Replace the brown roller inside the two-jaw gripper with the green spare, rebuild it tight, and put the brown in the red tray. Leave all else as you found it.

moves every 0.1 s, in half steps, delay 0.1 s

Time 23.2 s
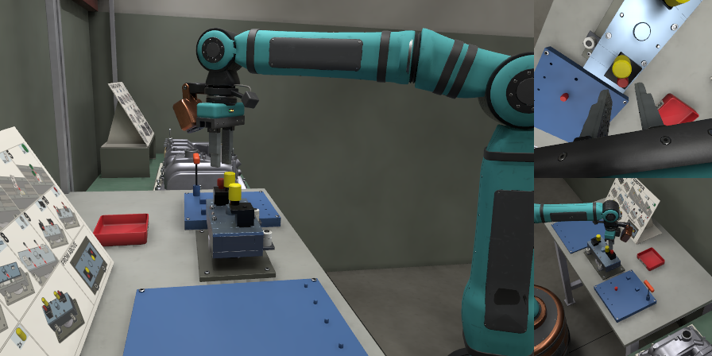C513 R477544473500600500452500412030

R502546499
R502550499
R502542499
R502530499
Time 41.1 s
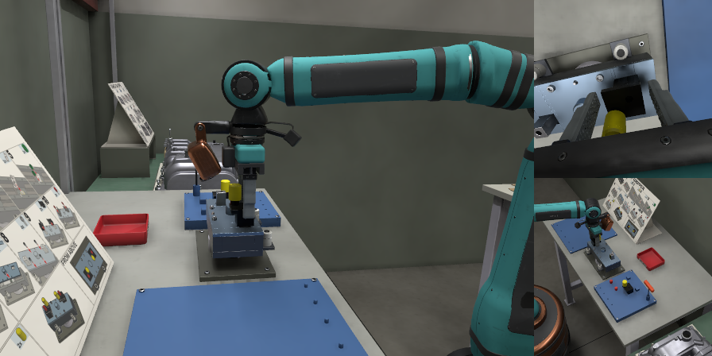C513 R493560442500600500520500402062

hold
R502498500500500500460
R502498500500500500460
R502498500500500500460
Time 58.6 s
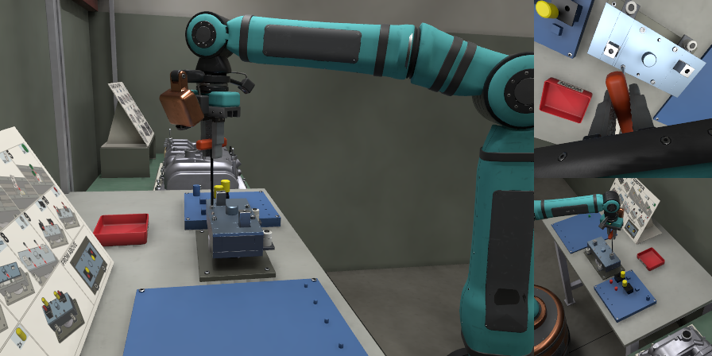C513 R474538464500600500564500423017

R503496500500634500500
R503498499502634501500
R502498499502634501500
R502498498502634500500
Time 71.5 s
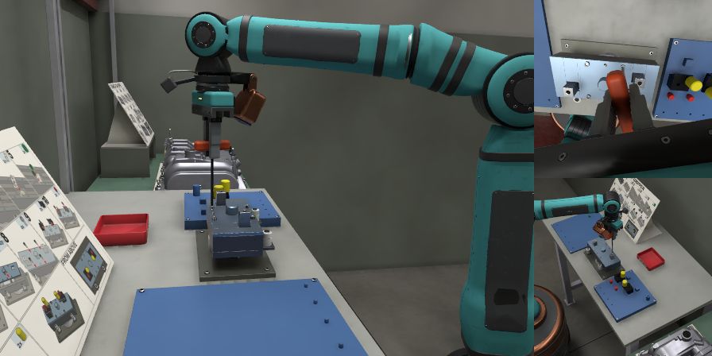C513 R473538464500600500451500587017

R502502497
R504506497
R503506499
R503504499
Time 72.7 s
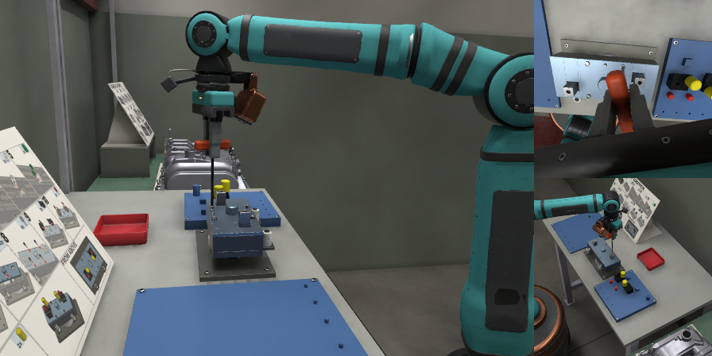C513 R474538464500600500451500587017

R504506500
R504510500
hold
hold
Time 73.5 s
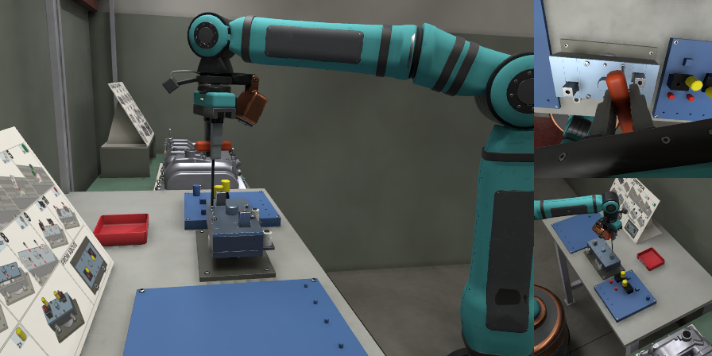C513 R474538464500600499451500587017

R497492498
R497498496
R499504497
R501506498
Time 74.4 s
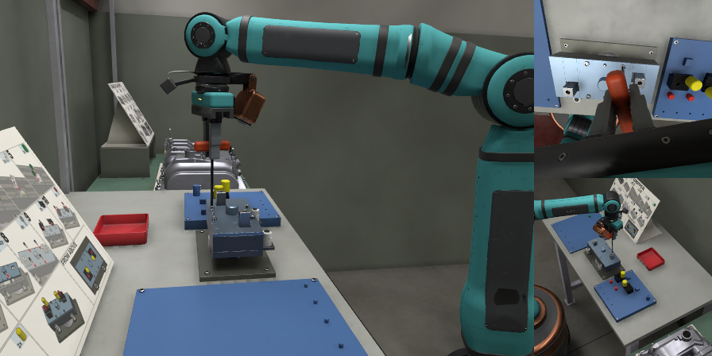C513 R473538464501600500451500587017

R502492501
R505492503
R505498503
R503502502
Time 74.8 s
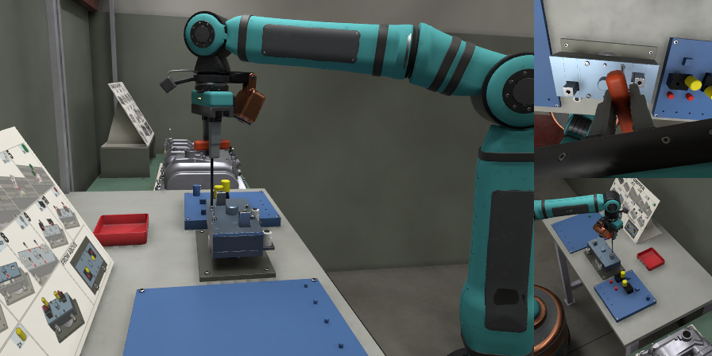C513 R474538464500600499451501587017

R502506501
R502506501
R502504501
hold
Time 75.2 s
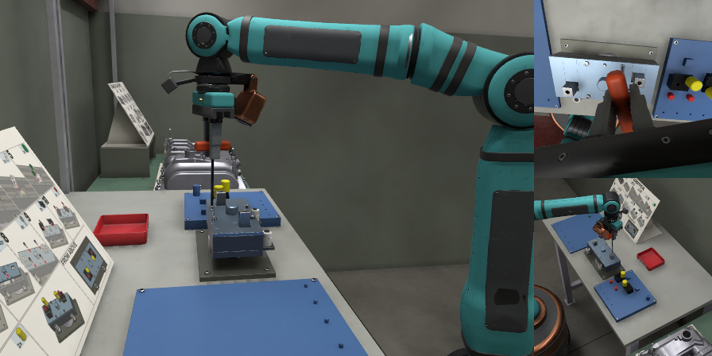C513 R474538464500600499451501587017

hold
R502498501
R502492501
R504492497
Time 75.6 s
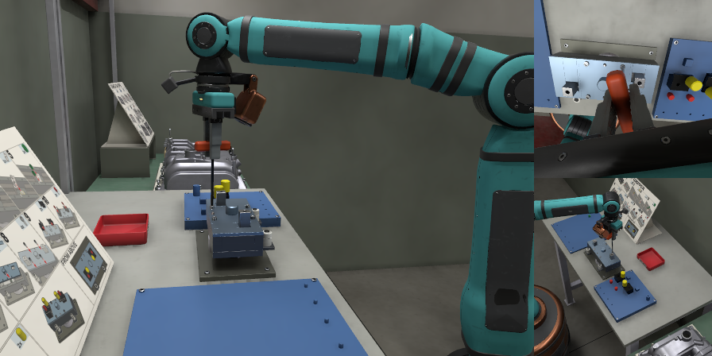C513 R474538464500600499451501587017

R506492494
R506498494
R505502496
R504506497
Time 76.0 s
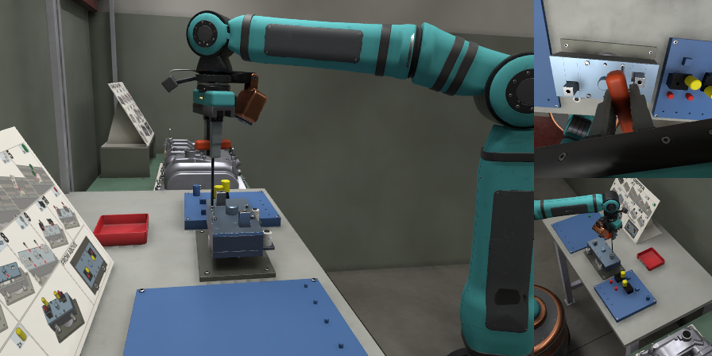C513 R474538464499600501451499587017

R504508497
R504504497
hold
hold
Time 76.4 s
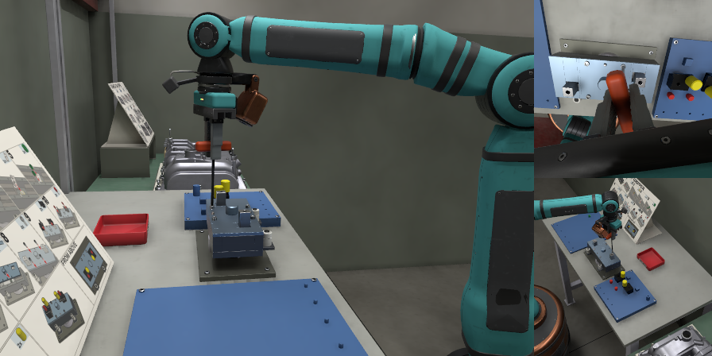C513 R474538464499600501451499587017

R501498498
R501492498
R498492499
R497492498
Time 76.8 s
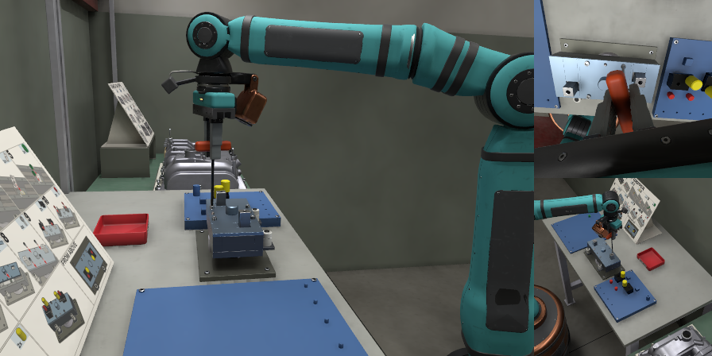C513 R474538464500600500451500587017

R497498498
R498504499
R501506498
R501510498
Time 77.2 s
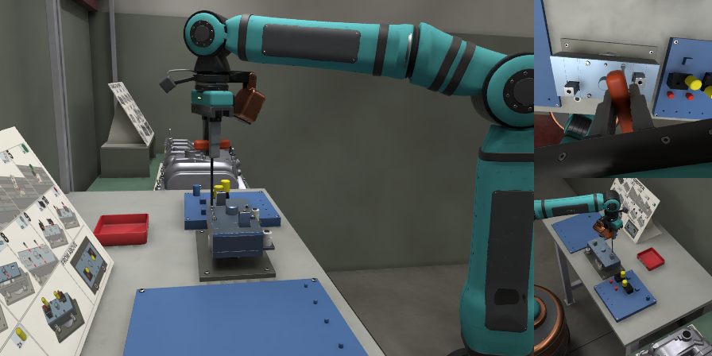C513 R473538464501600501451500587017

hold
hold
hold
R500502500
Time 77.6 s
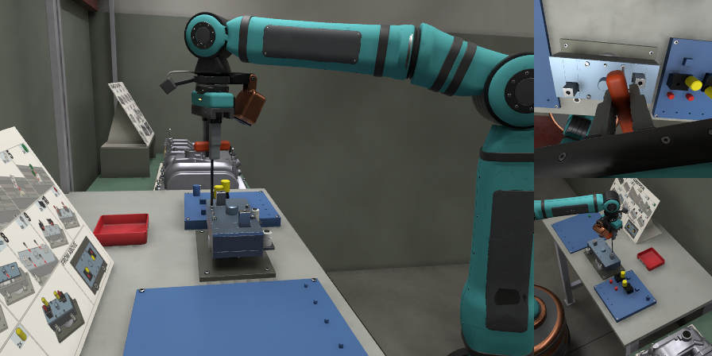C513 R474538464501600501451500587017

R502498501
hold
R502498501
hold
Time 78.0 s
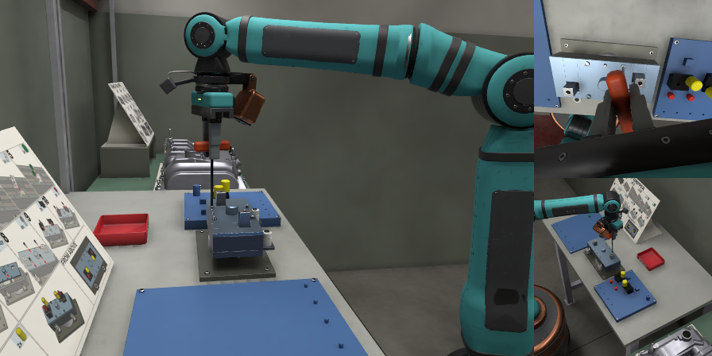C513 R474538464501600500451500587017

hold
R503498499502454501500
R503498499501408503500
R503498499499374502500
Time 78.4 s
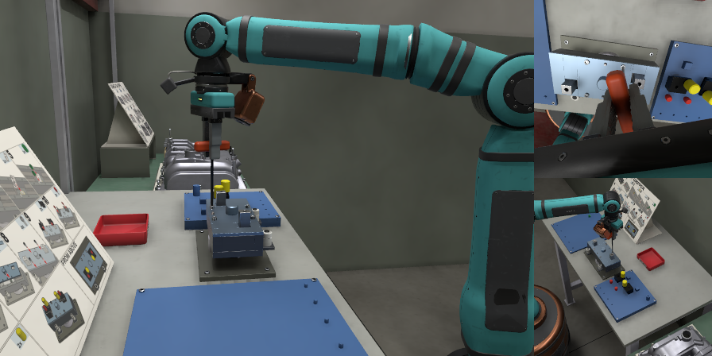C513 R474538464500600500432500573017

R501498499500368500500
R502498499500366500500
R502498499501366502500
R502498500498366502500
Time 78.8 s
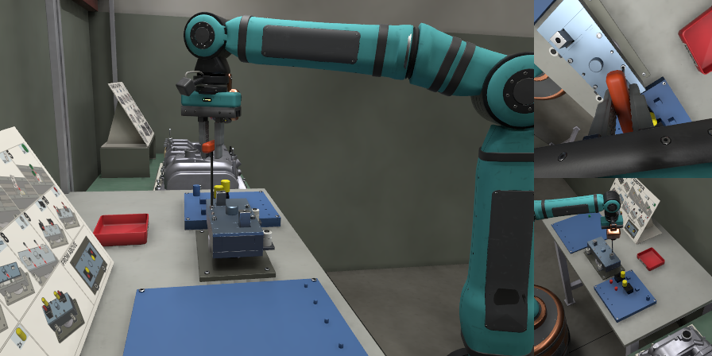C513 R474538464500600500400500490017

R502498500500366502500
R502498498500366500500
R503498499499366502500
R503498500499366502500
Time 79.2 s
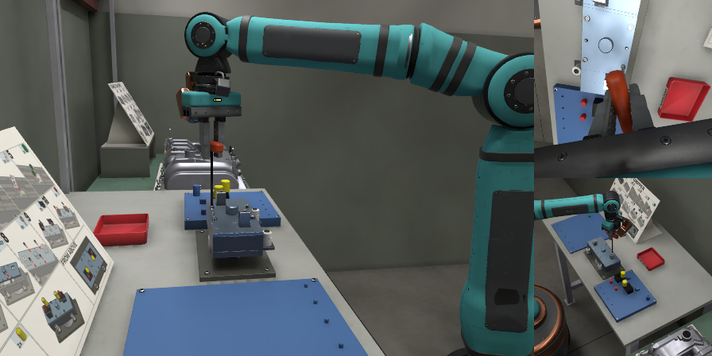C513 R474538464500600501432501427017

R503498500499366501500
R502498499500366500500
R502498499500366500500
R502498500500366500500
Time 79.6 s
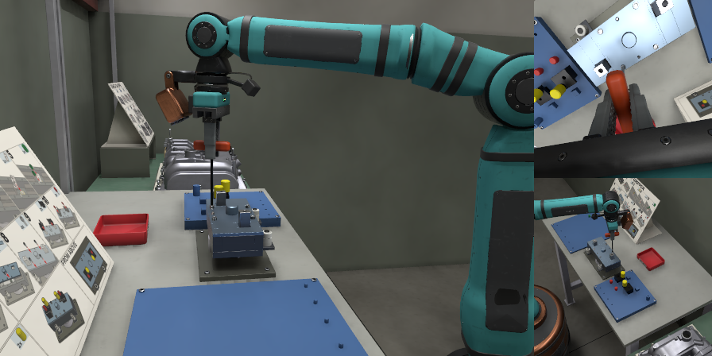C513 R474538464500600500518500402017

R502498500500366500500
R502498501500366500500
R502498501501366498500
R503498500501364498500
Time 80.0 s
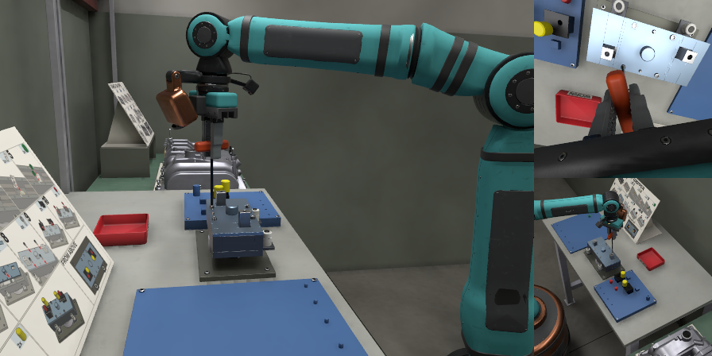C513 R474538464499600500578500438017

R503498500502364499500
R502498499502366499500
R502498499502366499500
R500498500502366500500
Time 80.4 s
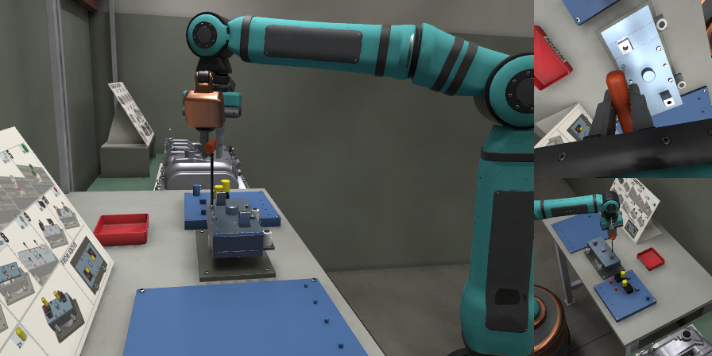C513 R474538464500600500599500516017

R502498500500366500500
R502498501500366500500
R500496500502374501500
R501492499503412500500
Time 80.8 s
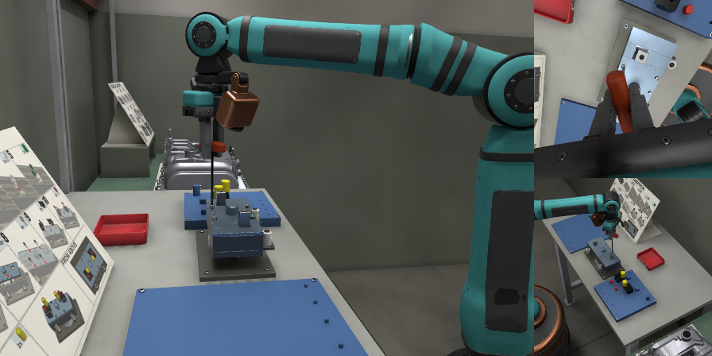C513 R474538464500600499556501583017

R502486499503462501500
R502486499501534502500
R503488501501588502500
R503496501500622500500
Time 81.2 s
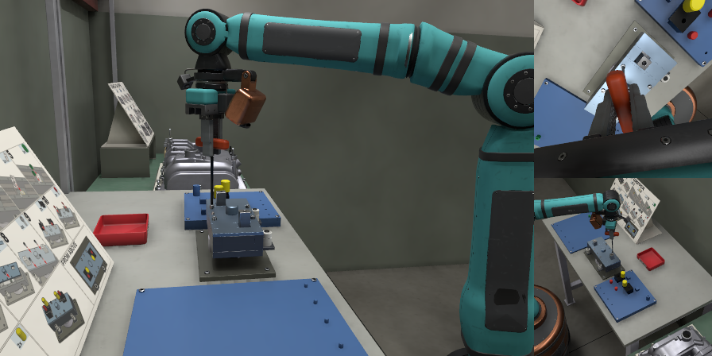C513 R474537464500600500559500580017

R503498500500632500500
R501498499499634501500
R503496499499634502500
R503496499499634502500
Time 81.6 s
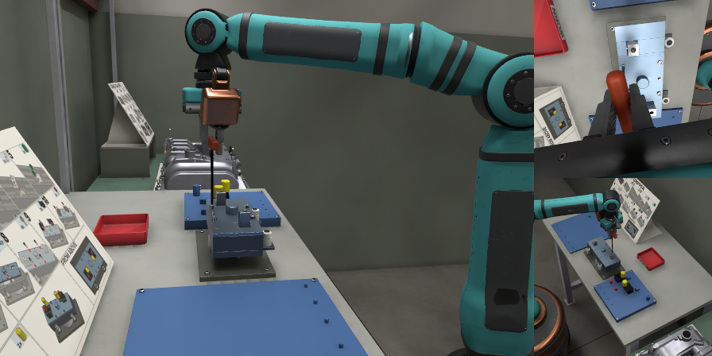C513 R474537464500600500599500512017

R502498500500634500500
R502498500500634500500
R502498499500634500500
R504498498500634500500
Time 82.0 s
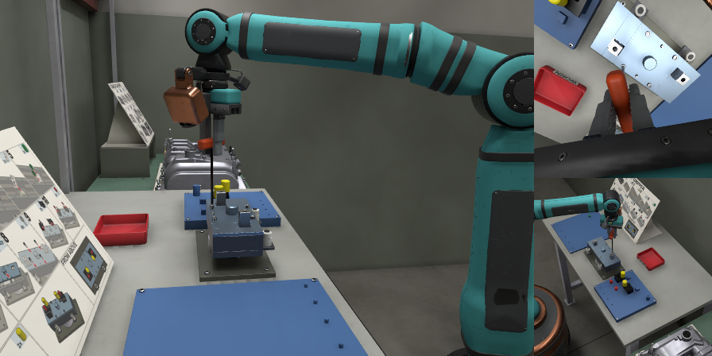C513 R473537464500600500576500435017

R503498497501634502500
R504498498502634501500
R503496499502634501500
R502496499500634500500
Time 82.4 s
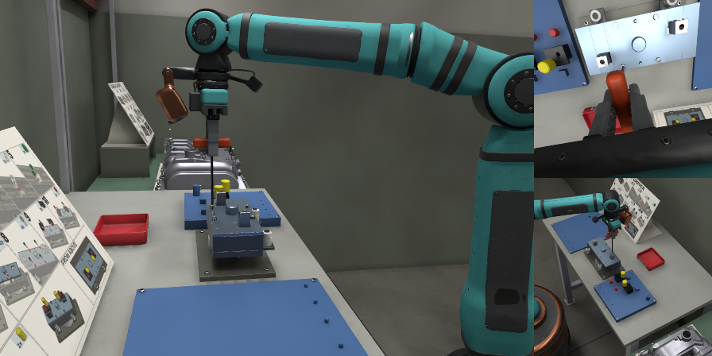C513 R474537464500600500504500400017

R500498498500634500500
R502498498500634500500
R502498499501634502500
R502496499501634502500
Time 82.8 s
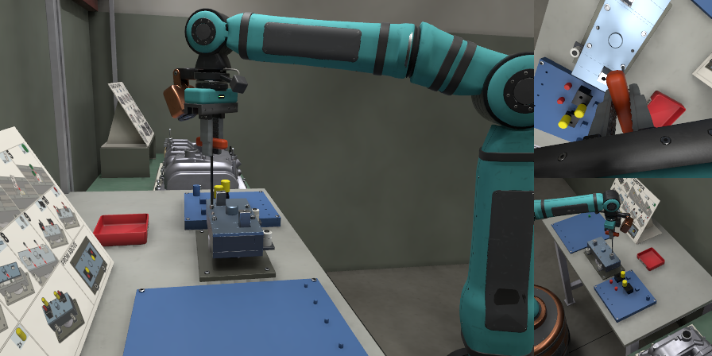C513 R474537464500600500422500437017

R501496499500634500500
R501498498500634500500
R502498501500634500500
R502498500500634500500
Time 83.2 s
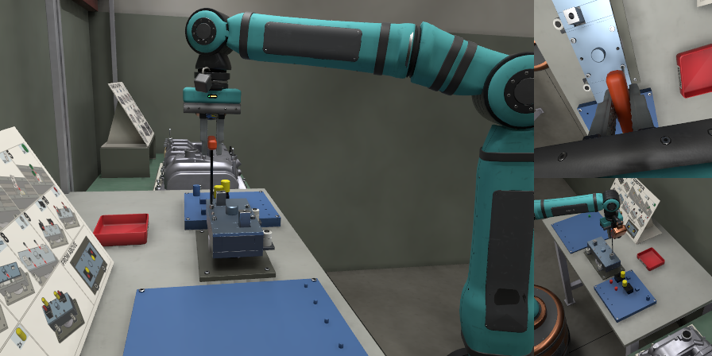C513 R474537464500600500401500514017

R502496500500634500500
R502498500500634500500
R502498499500628500500
R502500499500588500500
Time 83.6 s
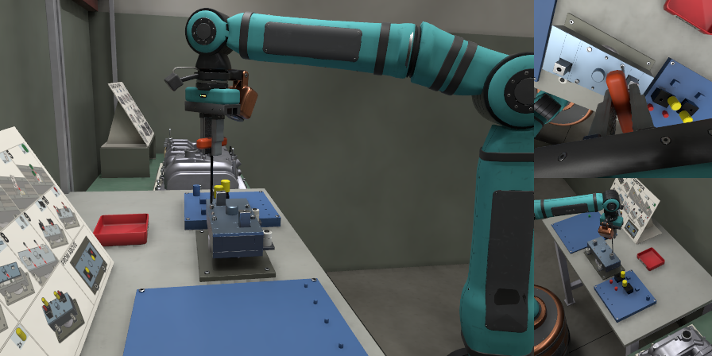C513 R474537464500600501442499581017

R501502498498544499500
R501506498
R503506499500502500500
R503504499
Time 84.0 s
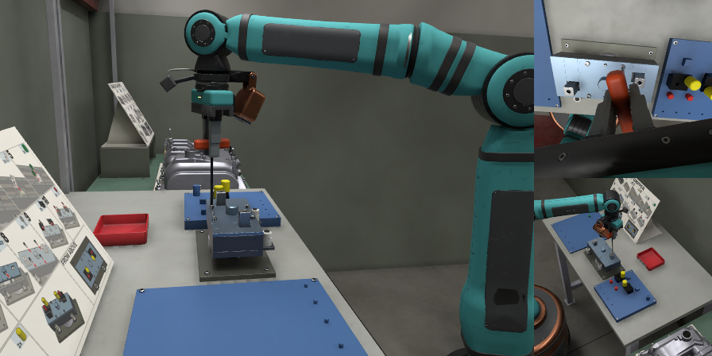C513 R473538464501600500451500587017

hold
hold
hold
R503498499499456502500
R503498499499410502500
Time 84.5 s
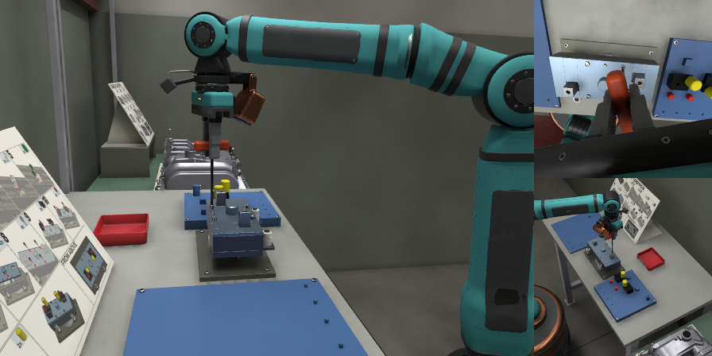C513 R473538464500600500450500587017

R503498499499374502500
R501498499500366500500
R502498499501366502500
R502498499501366502500
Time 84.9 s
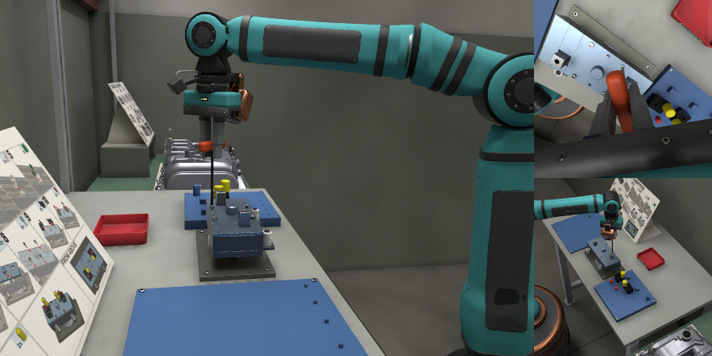C513 R474538464501600500402501521017

R502498500500366502500
R502498500500364500500
R502498498500364500500
R503498499500366500500
